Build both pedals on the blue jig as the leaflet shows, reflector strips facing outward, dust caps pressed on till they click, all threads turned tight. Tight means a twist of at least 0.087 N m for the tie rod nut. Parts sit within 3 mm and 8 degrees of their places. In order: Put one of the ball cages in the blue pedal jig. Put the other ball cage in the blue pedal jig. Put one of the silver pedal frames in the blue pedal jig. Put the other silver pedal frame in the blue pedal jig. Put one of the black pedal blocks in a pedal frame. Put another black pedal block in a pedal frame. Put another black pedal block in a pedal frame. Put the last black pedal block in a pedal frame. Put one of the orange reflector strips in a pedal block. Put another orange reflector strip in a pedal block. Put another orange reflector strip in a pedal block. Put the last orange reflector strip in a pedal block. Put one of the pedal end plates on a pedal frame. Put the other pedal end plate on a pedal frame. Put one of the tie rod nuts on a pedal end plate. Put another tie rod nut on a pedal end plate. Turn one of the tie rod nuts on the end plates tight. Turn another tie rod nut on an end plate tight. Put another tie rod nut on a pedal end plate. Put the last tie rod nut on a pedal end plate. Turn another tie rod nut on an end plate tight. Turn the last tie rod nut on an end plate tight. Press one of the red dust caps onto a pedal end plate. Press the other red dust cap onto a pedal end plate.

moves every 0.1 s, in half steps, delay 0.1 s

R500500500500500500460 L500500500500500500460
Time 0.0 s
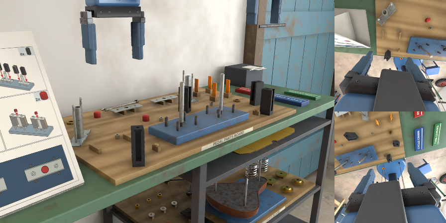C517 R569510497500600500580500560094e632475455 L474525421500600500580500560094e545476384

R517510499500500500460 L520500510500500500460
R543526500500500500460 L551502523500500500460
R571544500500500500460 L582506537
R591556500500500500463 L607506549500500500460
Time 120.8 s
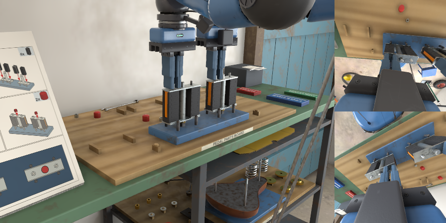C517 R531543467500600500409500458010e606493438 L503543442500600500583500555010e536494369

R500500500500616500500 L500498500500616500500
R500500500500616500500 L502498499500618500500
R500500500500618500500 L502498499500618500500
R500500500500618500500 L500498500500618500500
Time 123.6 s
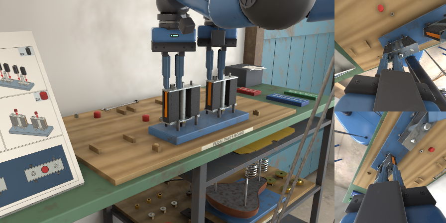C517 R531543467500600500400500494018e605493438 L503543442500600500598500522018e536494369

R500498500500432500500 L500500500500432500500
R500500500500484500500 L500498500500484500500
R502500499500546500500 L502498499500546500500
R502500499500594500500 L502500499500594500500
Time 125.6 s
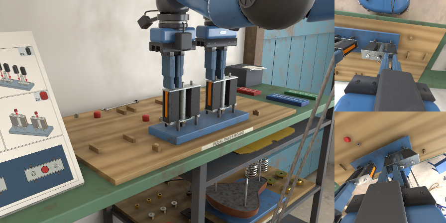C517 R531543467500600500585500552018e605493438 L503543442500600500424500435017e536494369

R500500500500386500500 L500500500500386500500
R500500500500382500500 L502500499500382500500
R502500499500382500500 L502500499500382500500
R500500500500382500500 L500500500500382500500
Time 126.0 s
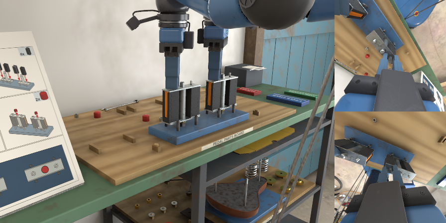C517 R531543467500600500516500599018e605493438 L503543442500600500499500400018e536494369

R500500500500382500500 L500500500500382500500
R500498500500382500500 L500500500500382500500
R500498500500382500500 L500500500500382500500
R500500500500382500500 L500500500500382500500
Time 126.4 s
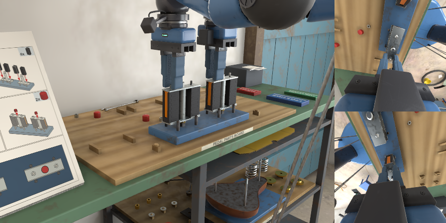C517 R531543467500600500425500566018e605493438 L503543442500600500584500446018e536494369

R500500500500382500500 L500500500500382500500
R500500500500382500500 L500498500500384500500
R502500499500382500500 L500498500500382500500
R502500499500390500489 L500500500500390500489
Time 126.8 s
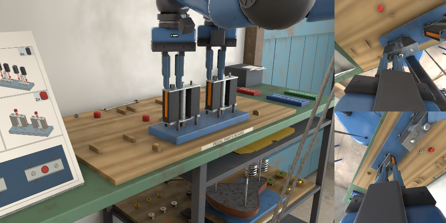C517 R531543467500600500400500494018e605493439 L503543442500600500598500521018e536494369

R500498500501432502500 L500500500500432500500
R500498500501476502500 L500500500500476500500
hold
hold
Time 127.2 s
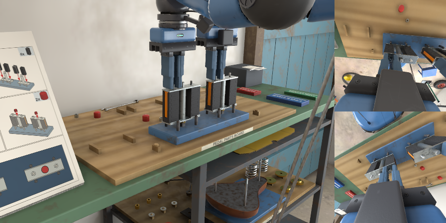C517 R531543467499600500411500453010e606493438 L503543442500600500580500559010e536494369

R500500500
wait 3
R500500500500550500500 L502498499500550500500
R500500500500600500500 L502498499500600500500
R500500500500616500500 L500498500500616500500
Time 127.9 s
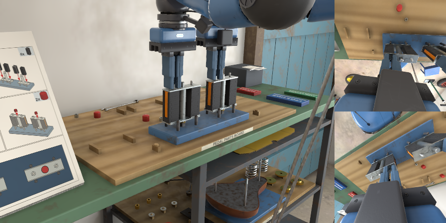C517 R531543467500600500405500468010e606493438 L503543442500600500589500546010e536494369

R500500500500618500500 L500498500500616500500
R500500500500618500500 L500498500500618500500
R500500500500618500500 L500498500500618500500
R500500500498618501500 L500498500500618500500
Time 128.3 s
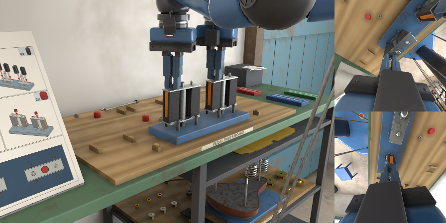C517 R531543467500600500416500554010e606493438 L503543442500600500592500460010e536494369

R500500500498618501500 L500498500500618500500
R500500500500618500500 L500498500500618500500
R500500500500618500500 L500498500500618500500
R500500500500616500500 L500498500500618500500
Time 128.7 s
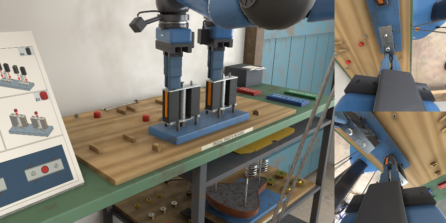C517 R531543467500600500489500599010e606493438 L503543442500600500526500403010e536494369

R500500500500618500500 L500498500500618500500
R500500500500618500500 L500498500500618500500
R500500500500610500510 L500498500500610500508
R500500500500568500508 L500498500502568499500
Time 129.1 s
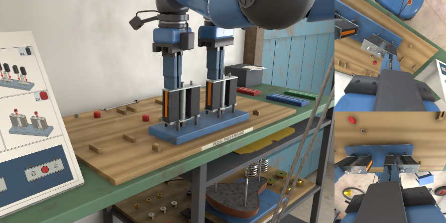C517 R531543467500600500578500563010e605493438 L503543442500600499433500426010e536494369

R500500500500516500500 L500498500502516499500
R500498500500454500500 L500498500500454500500
R502498499500406500500 L500498500500406500500
R502500499498386501500 L502500499500386500500
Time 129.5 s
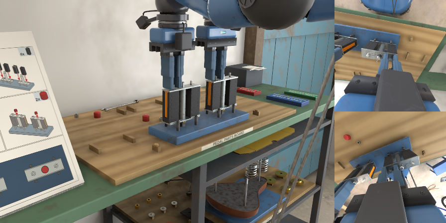C517 R531543467500600500580500559018e605493439 L503543442500600500430500429018e536494369

R500500500498382501500 L502500499500382500500
R500500500501382502500 L500500500500382500500
R500500500501382502500 L500500500500382500500
R500500500500382500500 L500500500500382500500
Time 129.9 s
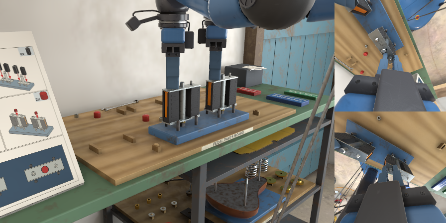C517 R531543467499600500494500600018e606493438 L503543442500600500522500402018e536494369

R500498500502382499500 L500500500500382500500
R500498500502382499500 L500500500500382500500
R500500500500384500500 L502498499499384498500
R500500500500384500500 L502498499499384498500
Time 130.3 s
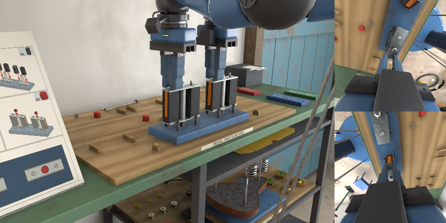C517 R531543467500600500418500557018e605493438 L503543442500600500590500456018e536494369

R502500499500382500500 L500500500500382500500
R502500499500382500500 L500500500500382500500
R500500500500390500488 L500500500500390500489
R500498500500432500500 L500498500500432500500
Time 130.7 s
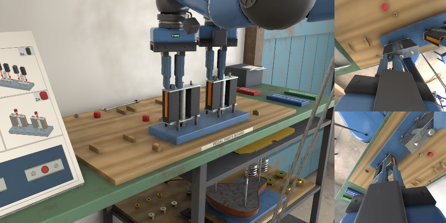C517 R531543467500600500401500483018e606493438 L503543442500600500595500532018e536494369

R500498500500484500500 L500500500500484500500
R500500500500544500500 L500500500500546500500
R500500500500590500500 L500500500500594500500
R500500500500608500500 L500500500500614500500
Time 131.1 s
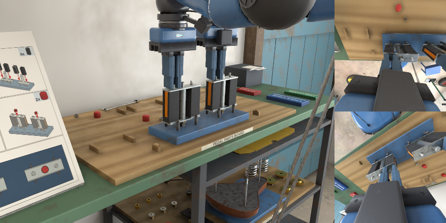C517 R531543467500600500405500468010e605493438 L503543442500600500589500546010e536494369

R500500500500610500500 L500500500500618500500
R500500500500610500500 L500500500500618500500
R500500500500612500500 L500500500500618500500
R500500500500612500500 L500498500500618500500
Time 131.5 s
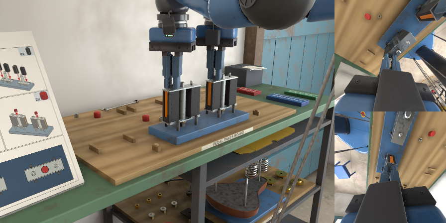C517 R531543467500600500413500548009e605493438 L503543442500600500592500460010e536494369

R500500500500612500500 L500498500500618500500
R500500500500612500500 L500498500501618502500
R500500500500612500500 L500498500501618502500
R500500500500612500500 L500498500500618500500
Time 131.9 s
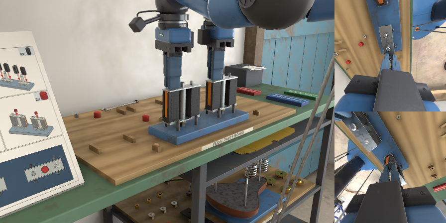C517 R531543467500600500490500599009e605493438 L503543442500600500515500401010e536494369

R500500500500612500500 L500498500500618500500
R500500500500612500500 L500498500500618500500
R500498500500612500500 L500498500500610500510
R500498500500612500500 L500500500500568500507
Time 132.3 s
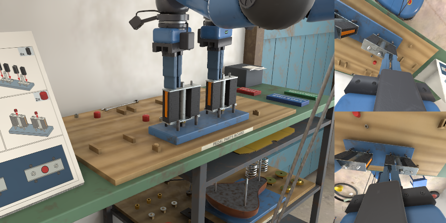C517 R531543467500600500560500580009e605493438 L503543442500600500441500419010e536494369

R500500500500604500510 L502500499500516500500
R500500500500566500508 L502500499500456500500
R500498500500516500500 L502500499500408500500
R500500500500454500500 L500500500500386500500
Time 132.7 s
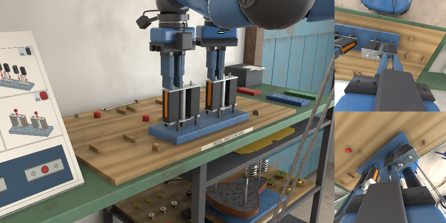C517 R531543467500600500597500523013e605493439 L503543442500600500430500429017e536494369

R500500500500406500500 L500498500500382500500
R502500499500386500500 L500498500500382500500
R502498499500382500500 L500500500500382500500
R500500500500382500500 L500500500500382500500
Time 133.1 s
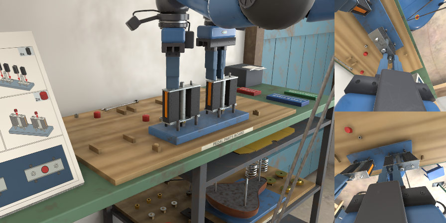C517 R531543467500600500561500580018e606493438 L503543442500600500521500402017e536494369

R500500500500382500500 L500500500500382500500
R500500500500384500500 L500500500500382500500
R500498500500382500500 L500500500500382500500
R500500500500382500500 L500500500500382500500
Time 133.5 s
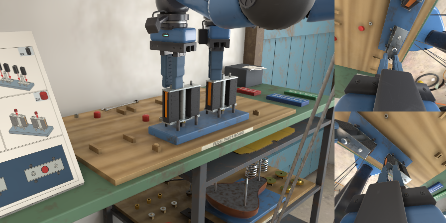C517 R531543467500600500487500599018e605493438 L503543442500600500584500446017e536494369

R500500500500382500500 L500498500500384500500
R500500500500382500500 L502498499500384500500
R500498500500382500500 L502500499500390500489
R500498500500382500500 L500500500500430500500
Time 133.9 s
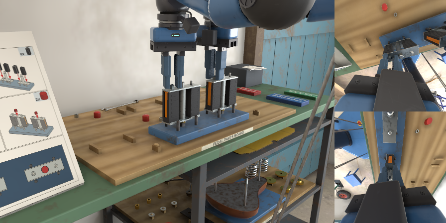C517 R531543467500600500414500551018e605493438 L503543442500600500595500532017e536494369

R500500500500390500488
R500500500500432500500 L500500500500496500500
R500500500500476500500
hold
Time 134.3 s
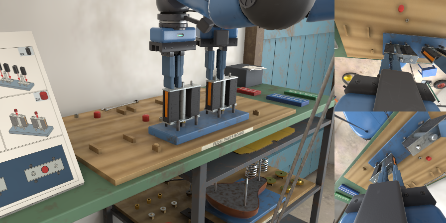C517 R531543467500600500402500479018e605493439 L503543442500600500580500560011e536494369

hold
hold
L500500500
hold
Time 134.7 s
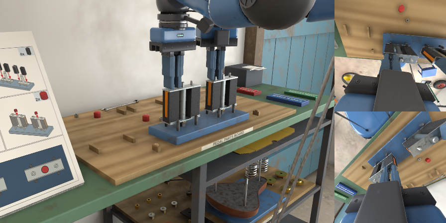C517 R531543467500600500402500478010e605493439 L503543442500600500580500560011e536494369

hold
R502500499500540500500 L500500500500540500500
R502500499500578500500 L500500500500578500500
R500498500500590500500 L500500500500590500500
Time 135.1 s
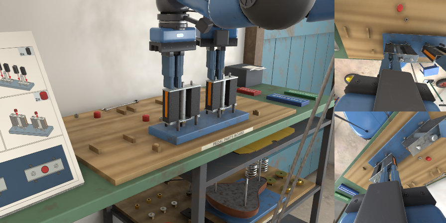C517 R531543467500600500400500498011e605493438 L503543442500600500591500542011e536494369

R500498500500592500500 L500500500500590500500
R500500500500592500500 L500500500500592500500
R500500500500592500500 L502498499500592500500
R500500500500592500500 L502498499500592500500
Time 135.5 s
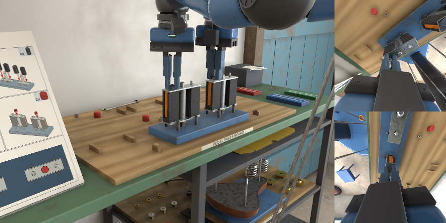C517 R531543467500600500417500556010e605493438 L503543442500600500598500483010e536494369

R500500500500584500500 L500500500500586500500
R500500500500554500500 L500500500500554500500
R500500500500520500500
hold
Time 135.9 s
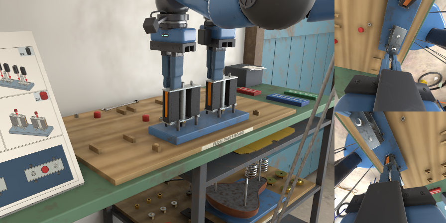C517 R531543467500600500460500592011e605493438 L503543441500600500573500432011e536494369

hold
R500498500500538500500 L500500500500540500500
R500498500500578500500 L500500500500578500500
R500500500500590500500 L500498500500590500500
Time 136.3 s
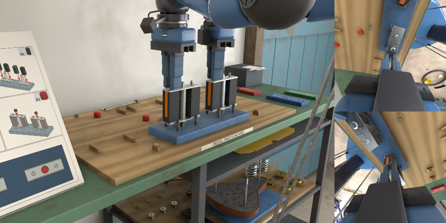C517 R531543467500600500473500596011e605493438 L503543441500600500564500423011e536494369

R500500500500592500500 L500498500500592500500
R500500500500592500500 L500500500500592500500
R500500500500592500500 L500500500500592500500
R500500500500592500500 L500500500500592500500
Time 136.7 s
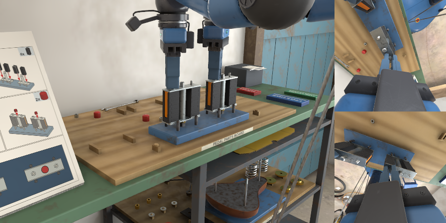C517 R531543467500600500540500591010e605493438 L503543442500600500500500400011e536494369

R500500500500586500500 L500500500500584500500
R500498500500554500500 L501498502500552500500
hold
L500500500502504499500
